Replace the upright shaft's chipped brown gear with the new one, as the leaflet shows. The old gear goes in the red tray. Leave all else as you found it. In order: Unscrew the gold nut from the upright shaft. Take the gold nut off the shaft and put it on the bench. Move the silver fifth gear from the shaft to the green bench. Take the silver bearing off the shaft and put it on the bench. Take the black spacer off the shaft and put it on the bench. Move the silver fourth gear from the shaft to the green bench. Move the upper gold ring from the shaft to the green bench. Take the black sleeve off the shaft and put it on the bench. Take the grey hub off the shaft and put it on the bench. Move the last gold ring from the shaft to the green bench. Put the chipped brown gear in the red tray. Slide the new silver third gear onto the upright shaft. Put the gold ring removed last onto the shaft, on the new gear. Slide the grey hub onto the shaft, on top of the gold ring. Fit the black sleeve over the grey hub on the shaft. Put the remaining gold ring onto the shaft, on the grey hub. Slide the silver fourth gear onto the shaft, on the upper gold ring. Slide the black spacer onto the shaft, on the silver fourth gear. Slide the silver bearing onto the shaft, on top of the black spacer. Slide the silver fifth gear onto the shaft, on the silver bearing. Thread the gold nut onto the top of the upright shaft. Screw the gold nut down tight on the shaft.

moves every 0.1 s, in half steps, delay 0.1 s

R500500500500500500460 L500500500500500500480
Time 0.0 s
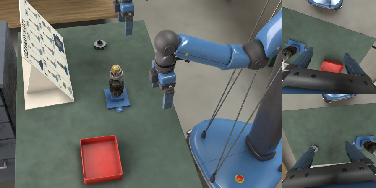C546 R482744582500600500532500405094e558704597 L517739478500600500532500405094e592703494

R494496485500504500460 L501498491499474507500
R486488462500510500460 L500494478498434516500
R489484437500514500460 L503496466500412522500
R500486418500516500470 L507500454504406524500
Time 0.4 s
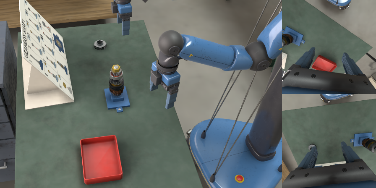C546 R480742574500600500525500403060e555701594 L517738474490600497567505426074e596706494

R511488407500516500500 L507504449507404527500
R518488403500514500500 L507506449512404529500
R523490406498514501500 L508508453517406530500
R526492407498514501500 L507510456521408530500
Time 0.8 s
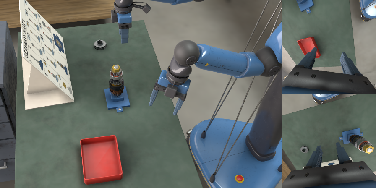C546 R483739553500600500514500401044e554699584 L518739463473596493596527491074e605710492

R527492409500514500500 L504510459527410532500
R529492410500516500500 L503510460531412532500
R532494411498516501500 L502510458537414532500
R534492410498514501500 L498506455540414533500
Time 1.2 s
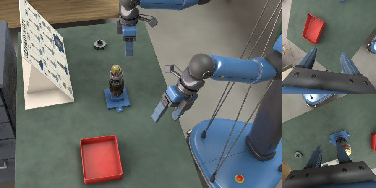C546 R489738533500600500502500400044e555696575 L519742454456589491570540559074e614713492

R536494411500514500500 L498506453544416533500
R539494412500514500500 L498506453549420534500
R544496414498514501500 L498506455553422534500
R548496417498516501500 L500504459555426533500
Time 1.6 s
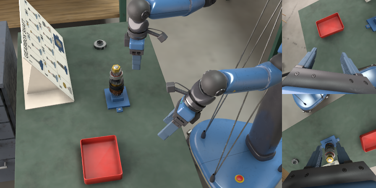C546 R498737513500600500491500400044e557692565 L518743443440580490510519598074e619714491

R550498433499516498500 L501502471543446525500
R550498455499514498500 L502500488518476512500
R537500476500510500500
R517500493
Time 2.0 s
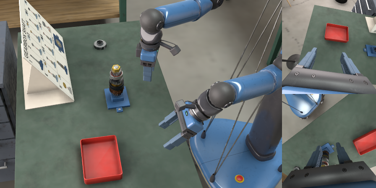C546 R508737502500600501481501402044e561691559 L518744439434574490485500599074e621714491

hold
hold
hold
hold
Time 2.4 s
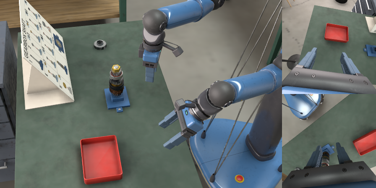C546 R508737502500600500480500402044e562691560 L518743440434574490485500599074e621714492

hold
B504498497
R500500500 B511494492
B518490488
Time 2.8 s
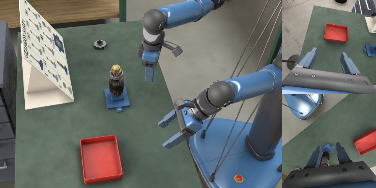C546 R506736503499600501479500402044e559691561 L516743441433574490486500599074e618714492

B523488484
L490504502 B527486481
B529485480
B527485481
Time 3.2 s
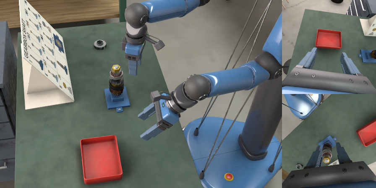C546 R491737512500600500475500403044e550691565 L498744449433574494491500600074e606714495

B524487483
B519490487
B514493491
B507496495
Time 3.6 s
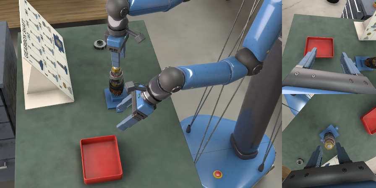C546 R477737522500600500470500405044e537691573 L480744459433574497496501600074e589714499

hold
hold
hold
hold
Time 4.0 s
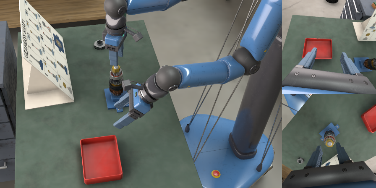C546 R477737522500600500470500405044e536691574 L480744459433574497496500600074e588714499

hold
hold
R496510502500544500500
R497518499500588500500
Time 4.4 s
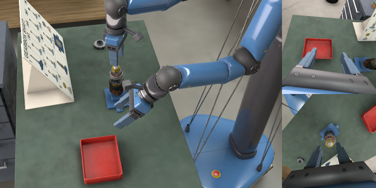C546 R477737522500600500465500406044e537691573 L480744459433574497496500600074e588714499

R499520498500600500500
R497520499498600501500
R496522502498602501500
R496522502500602500500
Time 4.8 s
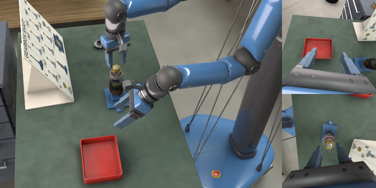C546 R476742522500600500410500457044e536691574 L480744459433574497496500600074e588714499

R498520501500602500500
R500520500500594500500
R502518499500558500500
R502512499
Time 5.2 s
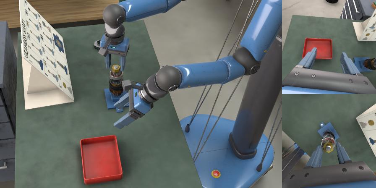C546 R476747522501600500403501526044e536691574 L480744459433574497496500600074e588714499

R500506500
R501502502500500500500
hold
R500500500
hold
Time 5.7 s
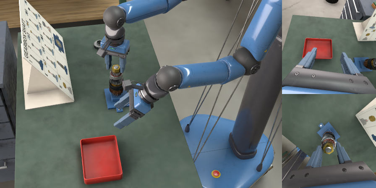C546 R476748522500600500405500530044e536691574 L480744459433574497496500600074e588714499

R500498500500500500473
hold
hold
hold
hold
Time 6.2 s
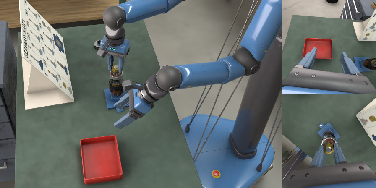C546 R476748522501600500405501530027e536691574 L480743459433574497496500600074e588714499

hold
hold
hold
R498500501501480502500
R498500501501456502500
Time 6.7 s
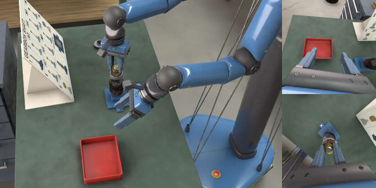C546 R476748522501600500403501525027e536691574 L480743459433574497496500600074e588714499

R498500501498428501500
R498500501498404501500
R498500501499392503500
R498500501498392501500
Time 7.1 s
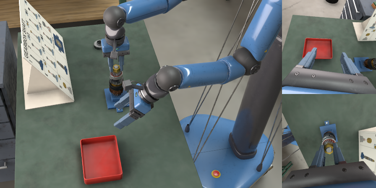C546 R476748522501600500408501460027e536691574 L480744459433574497496500600074e588714499

R498500501498394501500
R498500501498394501500
R498500501498392501500
R498500501498392501500
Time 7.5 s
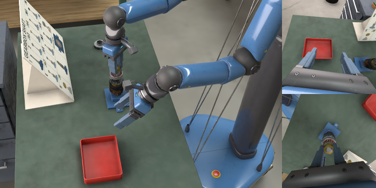C546 R476748522500600500467501406027e536691574 L480744459433574497496500600074e588714499

R498500501498394501500
R498500501498394501500
R498500501500394500500
R500500500500392500500
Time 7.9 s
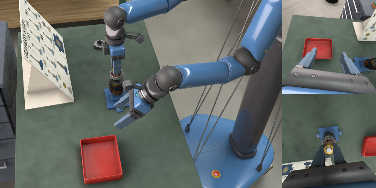C546 R476748522500600501546500411027e536691574 L480743459433574497496500600074e588714499

R500500500500392500500
R498500501500394500500
R498500501500394500500
R499500503500394500500
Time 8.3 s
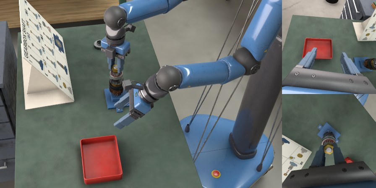C546 R476748522500600500596500473027e536691574 L480743459433574497496500600074e588714499

R498500501500394500500
R498500501500392500500
R500500500500392500500
R500500500500394500500
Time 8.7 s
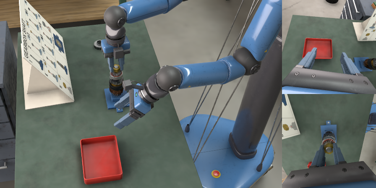C546 R476748522500600500586500552027e537691574 L480743459433574497496500600074e588714499

R500500500500394500500
R498500501500394500500
R498500501500392500500
R498500501500392500500
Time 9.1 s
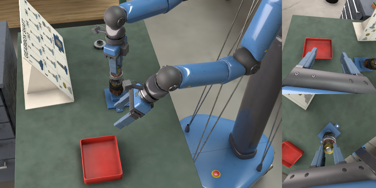C546 R476748522500600500521500598027e536691574 L480743459433574497496500600074e588714499

R500500500500394500500
R500500500500402500514
R500500500500438500500
hold
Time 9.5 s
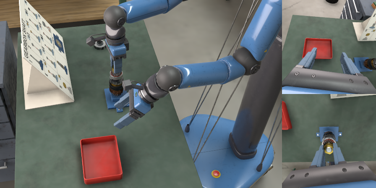C546 R476748522500600500456500590027e536691574 L480744459433574497496500600074e588714499

hold
R500500500500500500500
hold
R500498500500508500500
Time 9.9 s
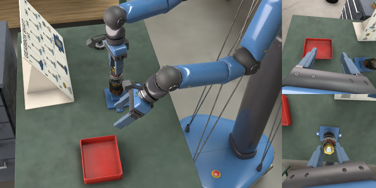C546 R476748522500600500455500589041e536691574 L480744459433574497496500600074e588714499

R500498500500546500500
R500500500500584500500
R500500500500600500500
R500500500500604500500
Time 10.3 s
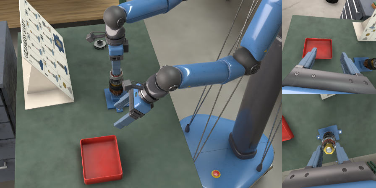C546 R476748522500600500506500600041e536691574 L480744459433574497496500600074e588714499

R503498501500606500500
R503498501500606500500
R500500500500604500500
R500500500500604500500
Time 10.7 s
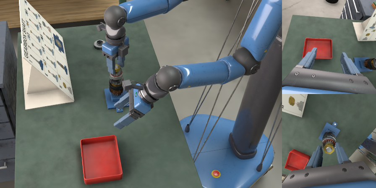C546 R476748522500600500576500564041e537691574 L480744459433574497496500600074e588714499

R500500500500606500500
R500500500500604500500
R500498500499604498500
R500498500499606498500
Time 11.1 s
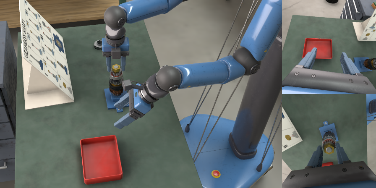C546 R476748521500600500599500490041e537691574 L480744459433574497496500600074e588714499

R500500500500606500500
R500500500500604500500
R503498501500604500500
R501498502500606500500
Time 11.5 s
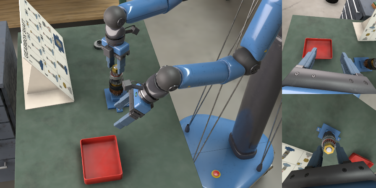C546 R476748522500600500561500421041e537691574 L480744459433574497496500600074e588714499

R500500500500606500500
R500500500500604500500
R500500500500604500500
R500500500500606500500
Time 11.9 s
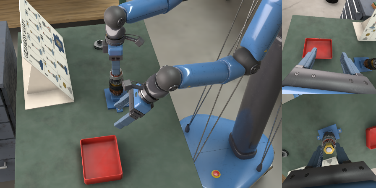C546 R476748522500600500485500401041e536691574 L480744459433574497496500600074e588714499

R500498500500606500500
R502498499500604500500
R502500499500604500500
R501500502498604501500
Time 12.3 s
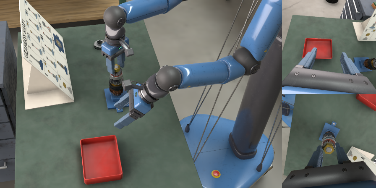C546 R476748521500600501418500442041e536691574 L480744459433574497496500600074e588714499

R501500502498604501500
R500500500500598500500
R500498500500562500500
hold
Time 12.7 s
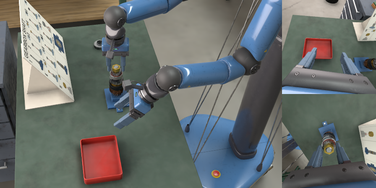C546 R476748522500600500400500504041e537691574 L480744459433574497496500600074e588714499

hold
R500500500500500500476
hold
hold
hold
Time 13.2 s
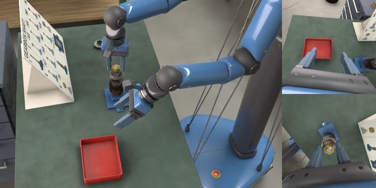C546 R476748522500600500400500506031e537691574 L480744459433574497496500600074e588714499

hold
hold
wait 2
R500498500500454500500
R500498500500410500500
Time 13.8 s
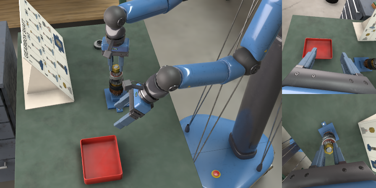C546 R476748522500600500400500501027e537691574 L480744459433574497496500600074e588714499

R500498500500396500500
R500498500500396500500
R500498500500396500500
R500498500500394500500
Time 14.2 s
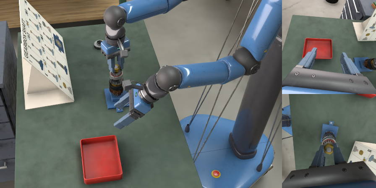C546 R476748522500600500429500430027e536691574 L480744459433574497496500600074e588714499

R500498500500394500500
R500498500500396500500
R500498500500394500500
R500498500500394500500
